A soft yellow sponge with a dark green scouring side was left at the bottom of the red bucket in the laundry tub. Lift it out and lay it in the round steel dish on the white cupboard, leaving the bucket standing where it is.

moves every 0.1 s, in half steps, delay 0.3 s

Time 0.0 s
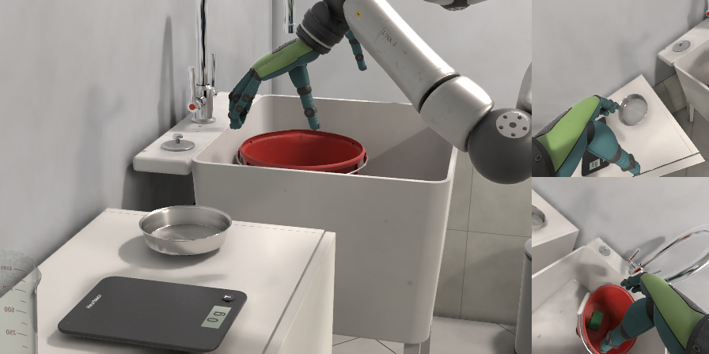C519 R529590682501600500401501515096t515488623i521606624m504606625r487607622l472604602e600560748 L502590577501600499599499485096t515512623i521394624m504394625r487393622l472396602e574579513

hold
R500504502500502500500t500505501i500495501m500495500r500495500l500497502
R499510504500506500500
R497524509498514498500t500504501i500495501m500495500r500495500l500497502
R496538515497522496500t500505500i500495500m500495500r500495500l500496502
R495550521497530496500t500503500i500497500m500499500l500496502
R493558523497536496500t500511502i500496501m500498500r500497500
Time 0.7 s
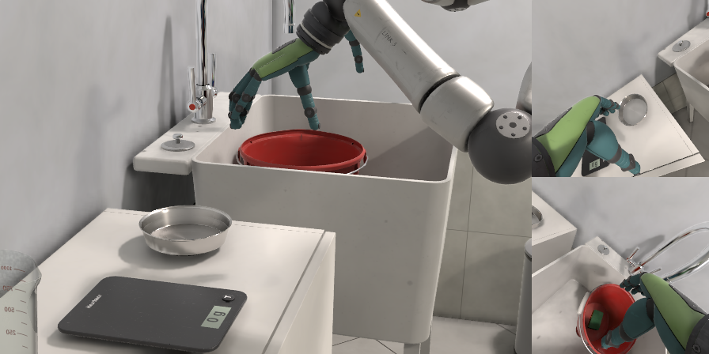C519 R529591683501600500402501519093t515493624i521601625m504602625r488602622l472602604e600560748 L502590577501600499599499485096t515512623i521394624m504394625r487393622l472396602e574579513

R491564524495538497500t500501500i500499500m500497500l500501500
R492566526495538497500t500508501i500496500m500497500l500499500
R492570528497538496500t500516500i500492500m500496500
R492572528497536496500t500497499i500502499m500499500
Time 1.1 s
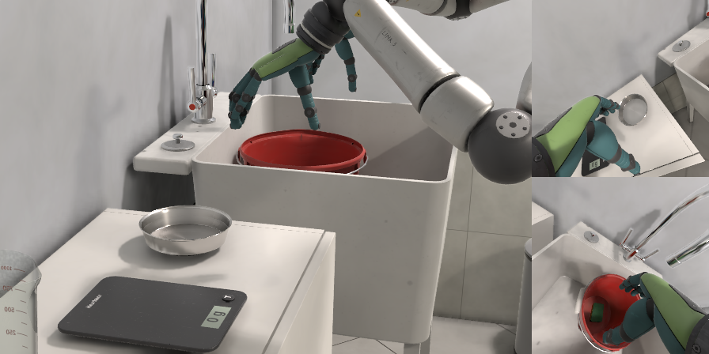C519 R528603687504600497409505541082t515500625i521596626m504599625r488597622l472598606e601565747 L502590577501600499599499485096t515512623i521394624m504394625r487393622l472396602e574579513

R490576530495536497500m500501500
R491576532495538497500
R491578532497538496500i500502500m500501500
R491580532497538496500t500498500e502538475
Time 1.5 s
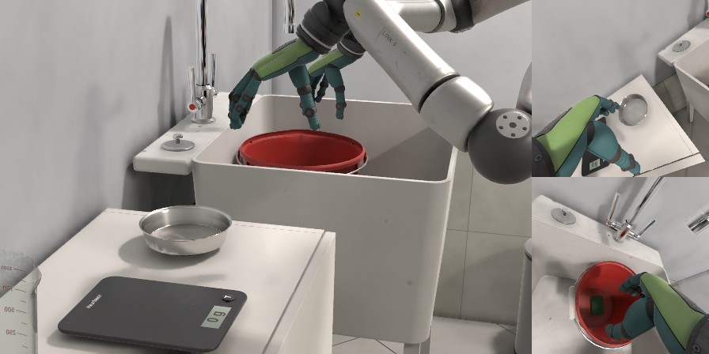C519 R526618693505600492425509565074t515505625i521593625m504595625r488597622l473594607e601572744 L502590577501600499599499485096t515512623i521394624m504394625r487393622l472396602e574579513

R491580532497538496500e497528478
R490576530495536497500e487512482
R490572528495536497500
R492570526497538496500
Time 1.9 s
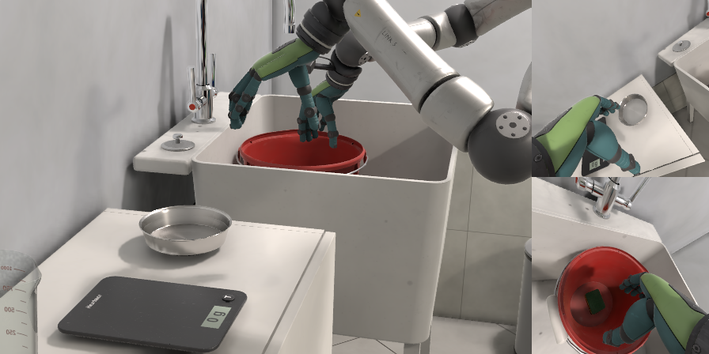C519 R525636700505599488447513584084t515497624i521597625m504596625r488597622l473594608e602579739 L502590577501600499599499485096t515512623i521394624m504394625r487393622l472396602e574579513

R491568524497538496500e483518470
R491566524497538496500e478508473
R491562522497536496500
R493556519497530496500
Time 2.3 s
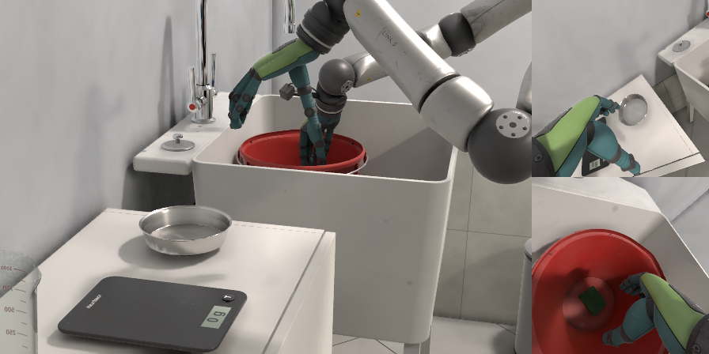C519 R523652706504599484473516595084t515497624i521597625m504596625r488597622l473594608e600583734 L502590577501600499599499485096t515512623i521394624m504394625r487393622l472396602e574579513

R496542515498522498500
R498526510498516500500
R499514504
R500506500500502500500
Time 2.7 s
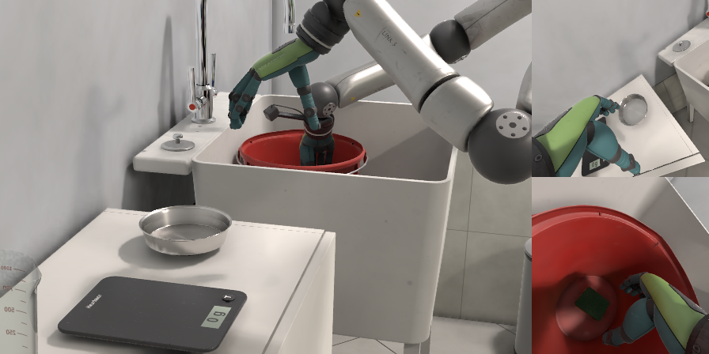C519 R521665710503598481498519598084t515497624i521597625m504596625r488597622l473594608e595586727 L502590577501600499599499485096t515512623i521394624m504394625r487393622l472396602e574579513

R500500500
hold
hold
hold
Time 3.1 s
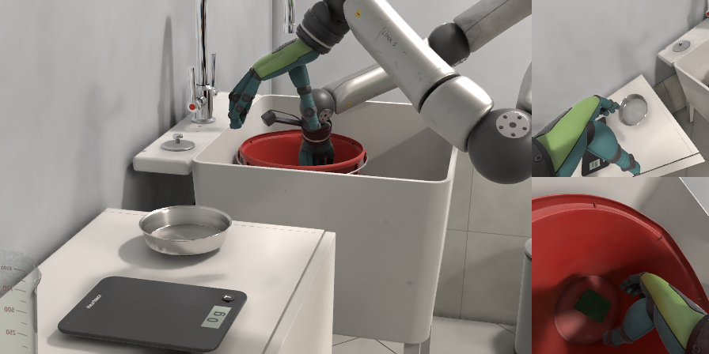C519 R521668711502598480503520598084t515497624i521597625m504596625r488597622l473594608e594587725 L502590577501600499599499485096t515512623i521394624m504394625r487393622l472396602e574579513

R500508500
R500520500
R500540500
R500558502
R500572502500498498500e484512464
R500578502e479510455
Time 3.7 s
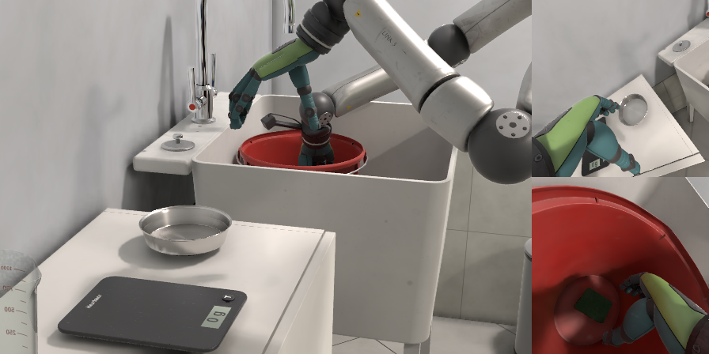C519 R521671711502598480503520598084t515497624i521597625m504596625r488597622l473594608e594587724 L502590577501600499599499485096t515512623i521394624m504394625r487393622l472396602e574579513

R498574502
R500566502
R500554502
R500542500
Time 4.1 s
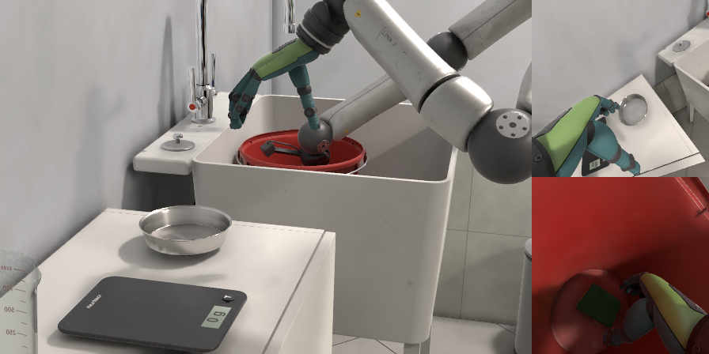C519 R521687711503598480502520598084t515497624i521597625m504596625r488597622l473594608e591590716 L502590577501600499599499485096t515512623i521394624m504394625r487393622l472396602e574579513

R500526498
R500516500
hold
hold
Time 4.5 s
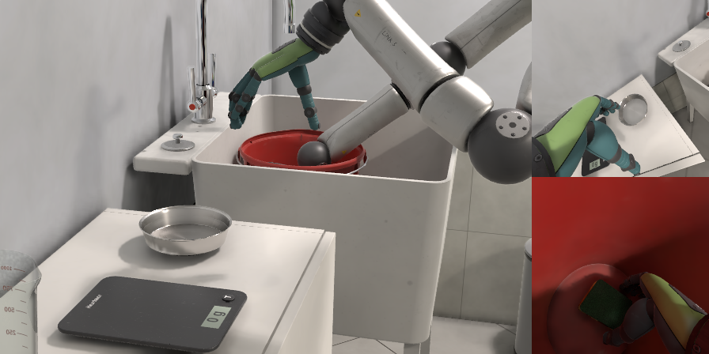C519 R521698711503598480502520598084t515497624i521597625m504596625r488597622l473594608e587594702 L502590577501600499599499485096t515512623i521394624m504394625r487393622l472396602e574579513

hold
hold
R500502498t500506500i500493500m500494500r500495500l500493502 Lt500496501i500505501m500505500r500505500l500503502
Rt500511500i500488500m500489500r500489500l500488502
R500502498t500512500i500487500m500488500r500488500l499488501 Lt500496501i500505501m500505500r500505500l500503502
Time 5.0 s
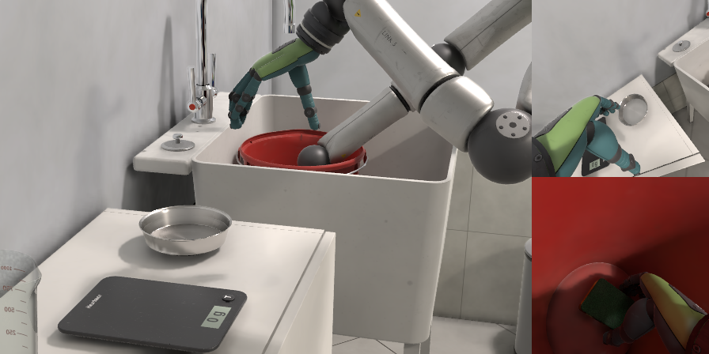C519 R521699711503598480502520598084t515497624i521597625m504596625r488597622l473594608e587594701 L502590577501600499599499485096t515512623i521394624m504394625r487393622l472396602e574579513

R500502498t500511500i500487500m500488500r500488500l499493499 Lt500495500i500504500m500505500r500505500l500504502
R500502498t500511500i500488500m500488500r500488500l499500499 Lt500494501i500502500m500501500
Rt500511500i500495500m500495500r500495500l500497500 Lt500498500i500501500m500502500r500502500l500501500
Rt500499500i500495500m500495500r500495500l500497500 Lt500497500i500501500l500501500
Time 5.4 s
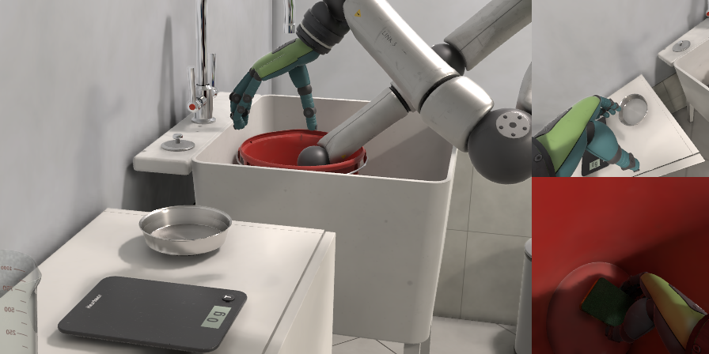C519 R521699711503598480502520598059t515508624i521583625m504584625r488583622l473579610e586594700 L502590577501600499599499485090t515506624i521401626m504400625r488400622l472400605e574579513

Rt500502500i500498500m500498500r500494500l500495500 Lt500501500i500501500
R500494502t500507499i500495499m500497499 Lt500501500
R500484502t500514499i500494499m500497499e503492532
R500468502500498500500i500493499m500496499l500499500
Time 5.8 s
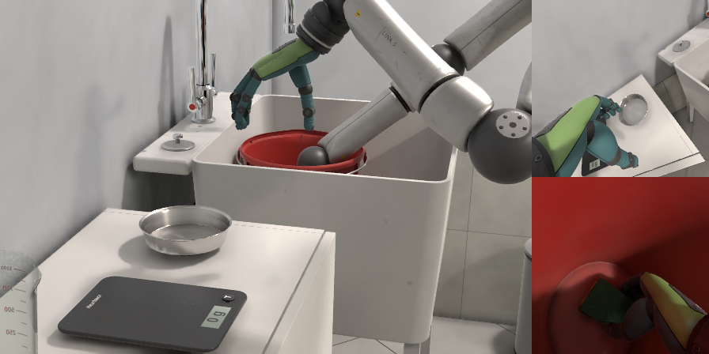C519 R521699711503598480502520598053t515509625i521578626m504578626r488575622l473576609e586594700 L502590577501600499599499485085t515503625i521403626m504402625r488402622l472402605e574579513

R500450502t500512499i500493500m500495500r500497500l500498500
R500430502500496500500t500511498i500493499m500495499r500496500l500497500
R500416500500494500500t500511498i500493499m500495499r500495500l500496500
R500406498500490498500t500511499i500493499m500495499 L499502506
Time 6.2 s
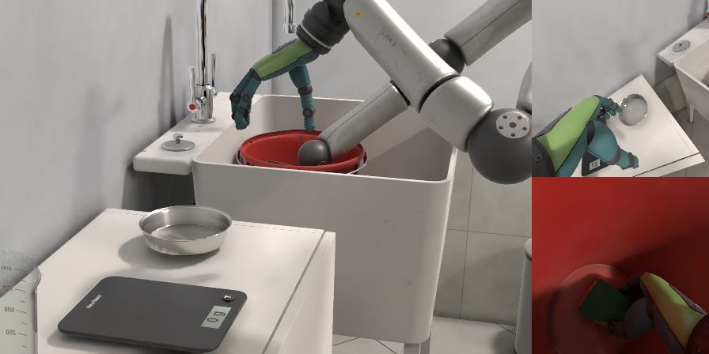C519 R521692711503598480502520598044t515515624i521574625m504575625r487573622l473574609e588591710 L502590577501600500599499485086t515504625i521403625m504402625r488402622l472402605e574579513

R497400496498488498500r500496499l500498500 L498504512502502500500
R497400494498484500500t500511499i500493499m500496500l500498500 L498506527506502501500
R497398492500478500500t500509499m500496500r500496499l500498500 L498510541510504500500
R494400487500474498500t500507499i500495500l500498500 L496514553512504500500
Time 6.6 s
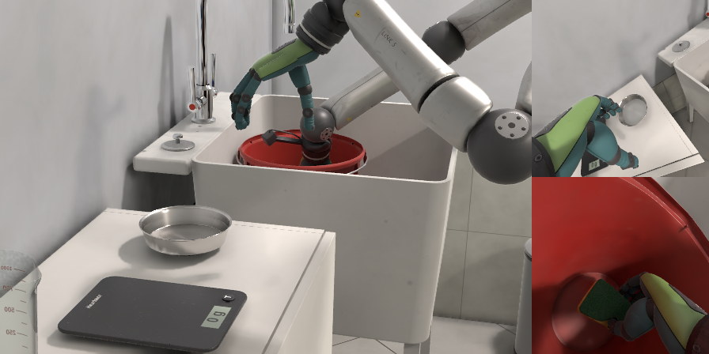C519 R521672711504598481495520598038t516518624i521571625m504572625r487569622l473570609e591583726 L502590578501600500599499484086t515504625i521403625m504402625r488402622l472402605e574580514

R491402481500470498500t500505500i500496500r500496500l500498500e503462532 L493518562514504502500
R488406472500468500500t499504500l500498500 L492518566514506502500
R486412464500466500500i500496499r500497500l500498500 L494516564514506502500
R481418452500466498500t500506499 L494516564514506502500
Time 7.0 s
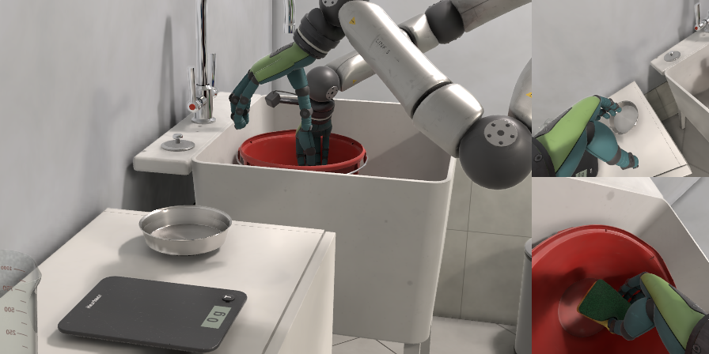C519 R520653709507598482479520596037t516518624i521571626m504571625r487567622l473568609e592576734 L501593588500600508598501482086t515504625i521403625m504402625r488402622l472402605e572583518

R477422443500466498500t500506499i500497500 L494518566514506502500
R474428435500466500500t500506499 L492518564514506502500
R473432431498464500500 L494518566514506502500
R471442428500464500500t499506500 L494518566514504502500
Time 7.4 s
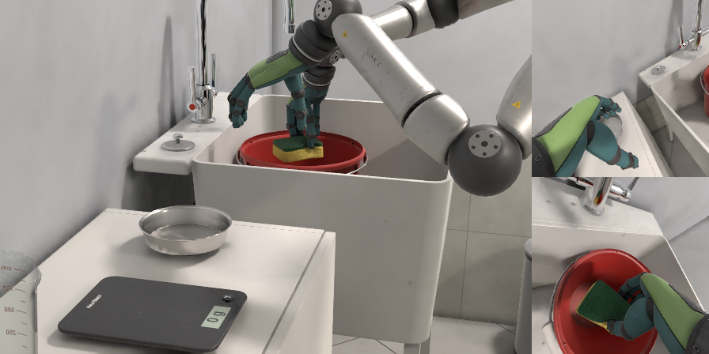C519 R516632699513598485453520586041t516515625i521571626m504571625r487566622l473566609e589566736 L499597604500598520597505477086t515504625i521403625m504402625r488402622l472402605e570590529

R469452428500466500500 L494518564516504502500
R468464424500466500500 L493518562516506502500
R466474422500464500500 L493518562514506502500
R464482423500466500500t500507499i500497499 L492516556514504502500
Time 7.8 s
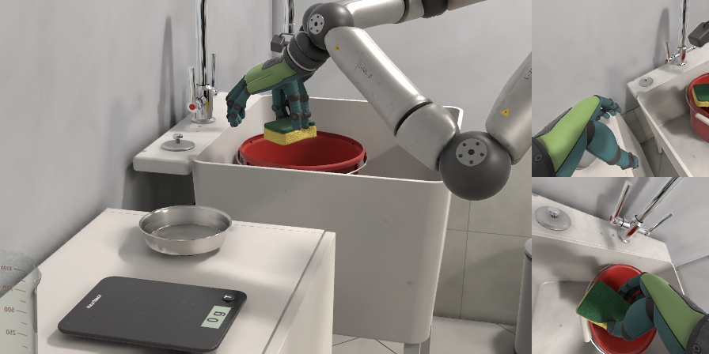C519 R509619683517598488432520570042t515513625i521571626m504571625r487565622l473566609e581561731 L498601619500595531596508474086t515504625i521403625m504402625r488402622l472402605e570594537

R466486426500468500500e468496450 L492512550514504502500
R472488436498472500500 L494510541514506502500
R476492449498478500500 L495508533512504502500
R483494466500484502500 L495506523509502503500
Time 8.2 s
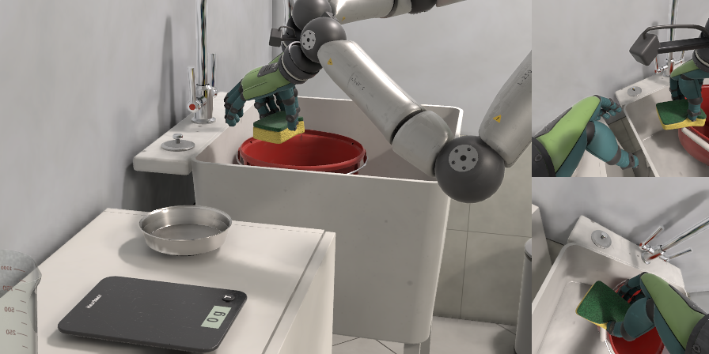C519 R503614668519598493418520553042t515513625i521571626m504571625r487565622l473566609e575558723 L497604631500592540595512472086t515504625i521403625m504402625r488402622l472402605e570597543

R491496479500490502500 L498502512504502501500
R496498490 L499502506
hold
hold
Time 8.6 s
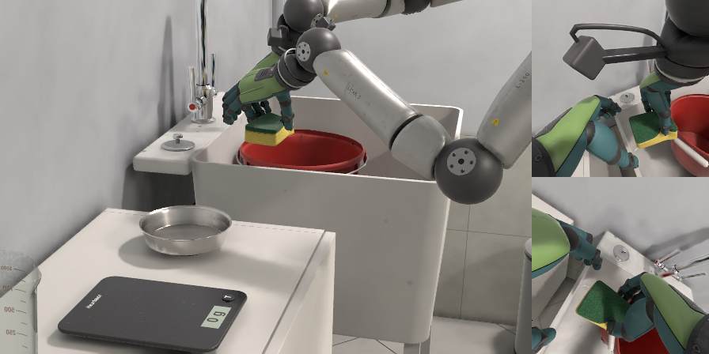C519 R498613658520598495410520539042t516513625i521571626m504571625r487565622l473566609e570557714 L496605637501588547594515470086t515504625i521403625m504402625r488402622l472402605e570599548

hold
L501502504
L501504508
L502510516
L501516522
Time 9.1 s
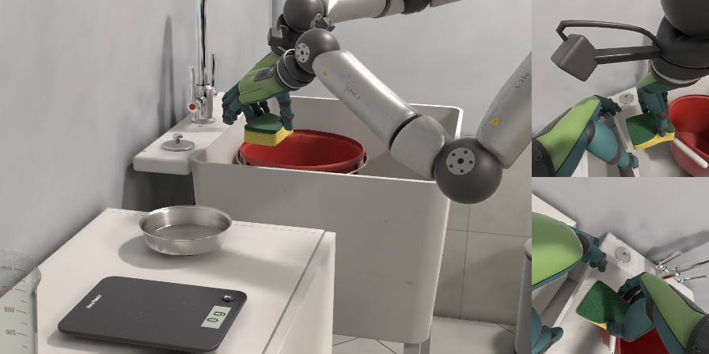C519 R498613658520598495410520539042t516513625i521571626m504571625r487565622l473566609e570557714 L495605638501588547594515470086t515504625i521403625m504402625r488402622l472402605e570599548

L502520526
L503520530500502498500
L503520530
L500518524
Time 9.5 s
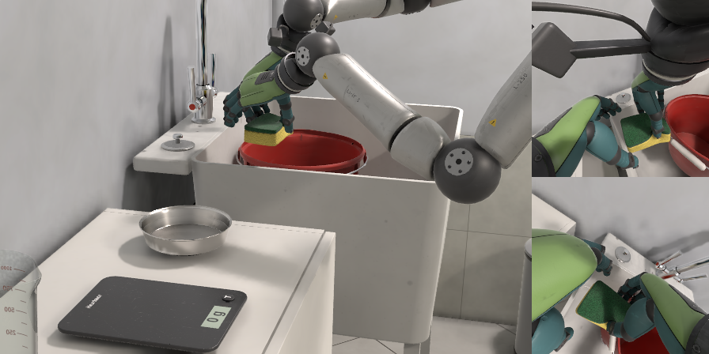C519 R498613658520598495410520539042t515513625i521571626m504571625r487565622l473566609e570557714 L496608642501588547594515470086t515504625i521403625m504402625r488402622l472402605e571600551

L500512516
L500506510
hold
L500500502
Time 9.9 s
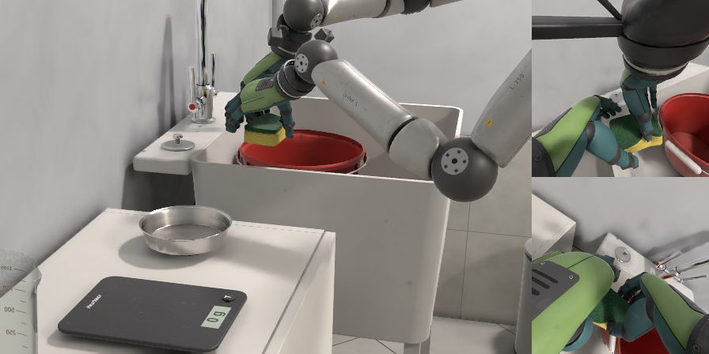C519 R498613658520598495410520539042t515513625i521571626m504571625r487565622l473566609e570557714 L496612648502588547594515468086t515504625i521403625m504402625r488402622l472402605e571601555

hold
hold
L500502500t500495500i500505500m500506500r500506500l501516504
L500504502t500490500i500511500m500511500r500511500
L500504502t500489500i500511500m500512500r500512500
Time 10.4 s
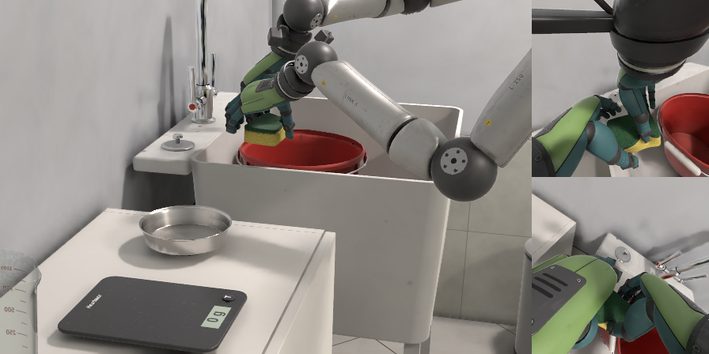C519 R498613658520598495410520539042t515513625i521571626m504571625r487565622l473566609e570557714 L496613649502588547594515469086t515504625i521403625m504402625r488402622l472402605e571602557

Lt500490500i500511500m500512500r500512500l500506500
Lt500490500i500511500m500512500r500512500l500504500
Lt500490500i500504500m500505500r500505500l500503500
Lt500490500i500505500m500505500r500505500
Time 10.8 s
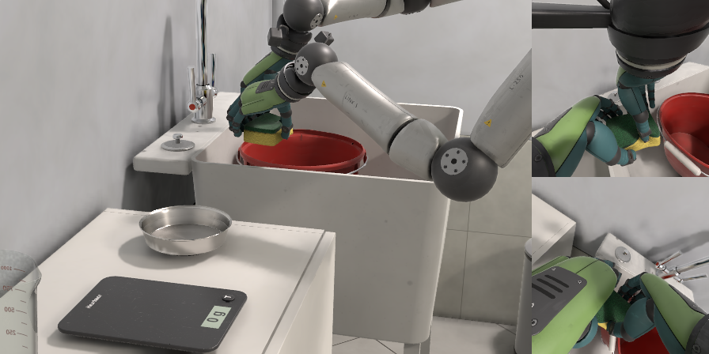C519 R498613658520598495410520539042t516513625i521571626m504571625r487565622l473566609e570557714 L496613649502588547594515469065t515494625i521414626m504414625r488414622l473418609e571602557

Lt500499500i500502500m500502500r500506500l500503500
Lt500495499i500506499m500504499r500507500l500504500
R500498500t499504500i499500500m500501500r500501500l499503500 Lt500489499i500507499m500505499r500506500l500504500
R500496500t499496501i500510501m500511501r500513501l499511501 L500498500i500507499
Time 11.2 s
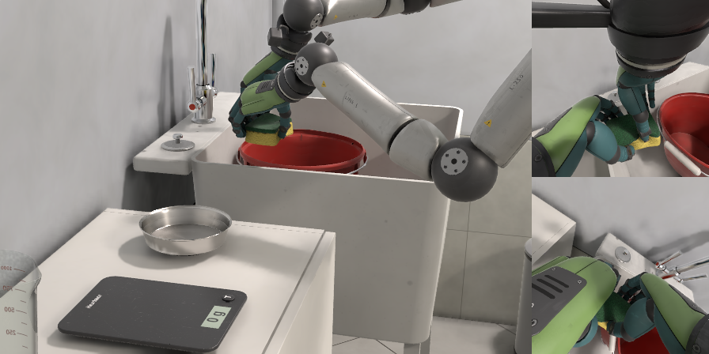C519 R498613658520598495410520539042t516514625i522571626m504571625r487565622l473566609e570557714 L496613649502588547594515469052t515488625i521422626m504420626r487422622l473422609e571602557

Rt499487500i500521500m500518501r500524501l499526499 Lt500488499i500507500m500505500r500504500l500503500
Rt500486499i500522499m500518500r501527499l498527496 Lt500489498i500507499m500506499r500505499l500503500
Rt500488499m500516499l501517495 Lt500489498i500507499m500506499r500505499l500504500
Rt500494499m500509499l501507497 Li500507499m500505499r500506500l500503500
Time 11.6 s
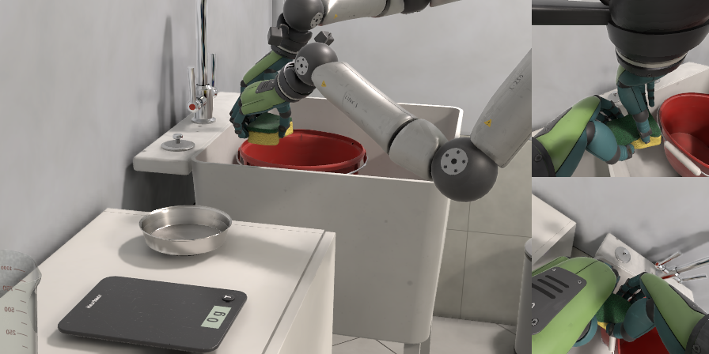C519 R498612658520598495410520539060t515507625i521582627m504582627r487579623l471580611e570557714 L496613649502588547594515469045t516485625i521426625m504424625r487427622l473427609e571602557

R500498502t500498500 L499500496t499493500i500505500l500503500
R503496504t500501500 L494500487t499495500i500504500m500503500
R504492510 L487500470498498500500t499496500i500503500r501504499l500502500
R506488515 L478502449496496501500
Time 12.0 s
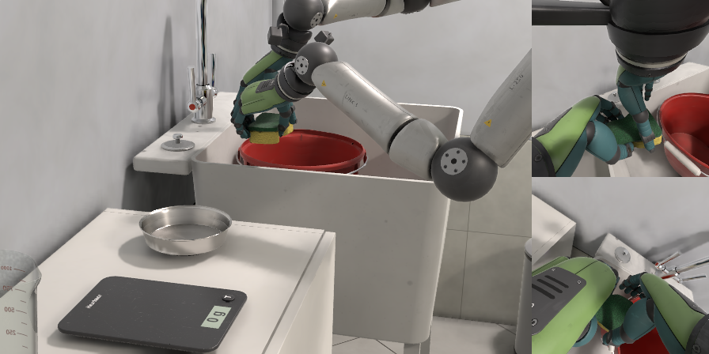C519 R498612658520598495410520539085t515496624i521596625m504596626r488597622l472595607e570557714 L496613649502588547594515469040t517483624i521429625m504427625r487431622l473431609e571602557

R510484523 L471502428492494503500t499495500
R512482526 L464502412488490504500t499495500
R510480527 L461502405484486504500i500502500e498482448
R510482523 L460502401483484507500t499494500
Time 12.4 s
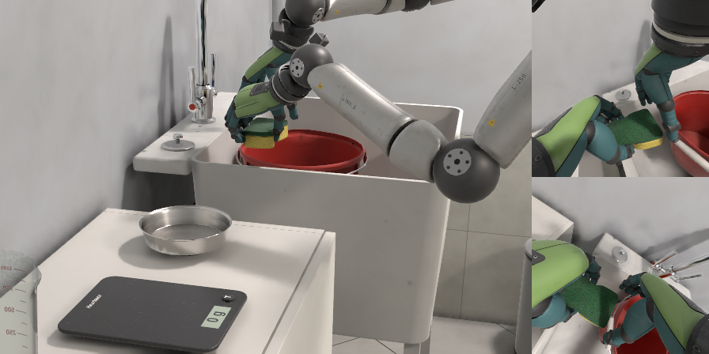C519 R499610661519598495410520539084t515497624i521597625m504597626r488597622l472598606e570556716 L493613640500589545594514470043t516487625i521429626m504428625r488432622l472433609e571601553

R507486517 L460500401483484507500i500502499
R506490511 L461500403483484505500t499494499
R503494508 L459502403483484505500
L459504405485486506500
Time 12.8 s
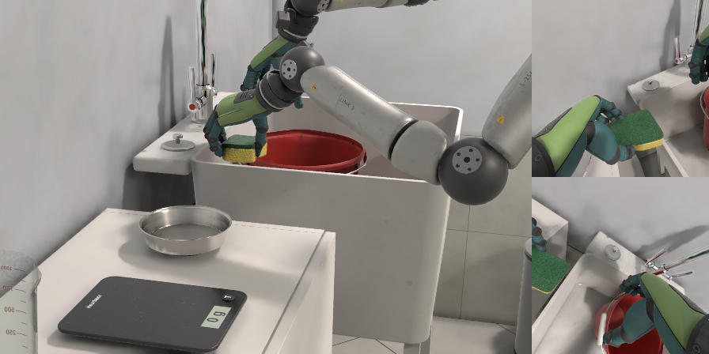C519 R501606666519598495410520539084t515497624i521597625m504597626r488597622l472598606e573554722 L484614619492594534596516478046t516489625i521428626m504428625r488433622l472433609e571597542

L461506407485486506500
L464512410486488504500
L468514422490492504500
L471516432492494503500
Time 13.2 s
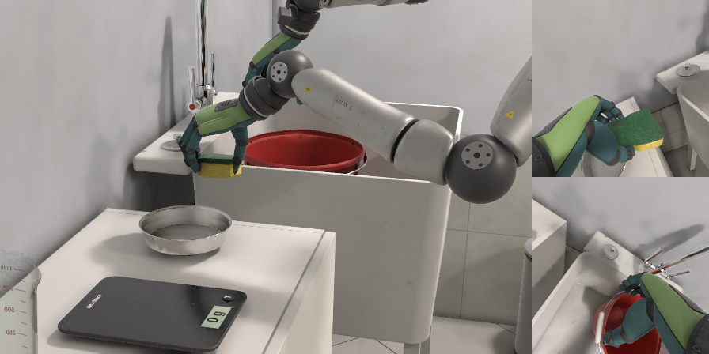C519 R502605667520598495410520539084t515497624i521597625m504597626r488597622l472598606e574554724 L475614597485597521598518488046t516489624i521428625m504428625r488433622l472433609e571594534

L478514449494494503500
L485508466
L493504483
hold
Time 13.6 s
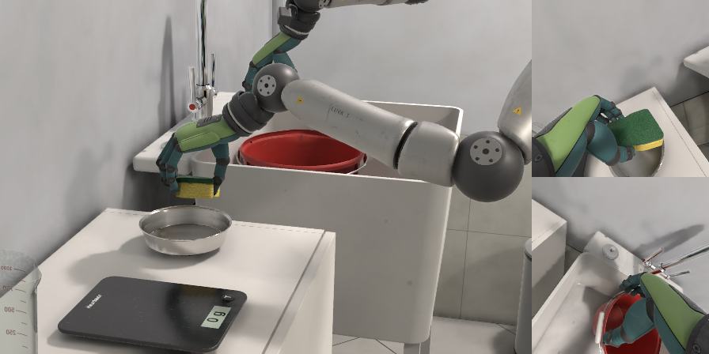C519 R502605667520598495410520539084t515497624i521597625m504597626r488597622l472598606e573554723 L468618580482597513598519492046t516489624i521428625m504428625r488433622l472433609e572591528

hold
L500500500
hold
L498504500
L498510500498498500500
L498518502
